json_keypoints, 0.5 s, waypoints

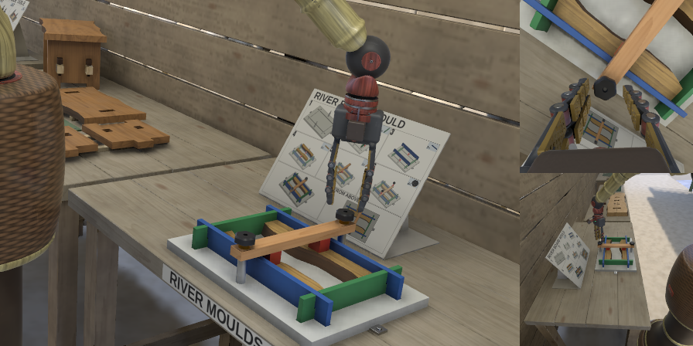R 580 -497 987, 0 0 -100, -57 82 0, 48. Base. Camera -473 -1311 1464, 67 67 -32, 73 -67 10
{"arm": {"points": [580.7, -497.0, 1107.4, 600.0, -525.4, 987.5, 560.8, -469.5, 987.4]}, "base": [0.0, 0.0, 0.000]}

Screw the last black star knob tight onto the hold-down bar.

{"arm": {"points": [528.6, -494.6, 1183.3, 556.9, -535.8, 1063.3, 499.2, -453.8, 1063.4]}, "base": [0.0, 0.1, 0.000]}
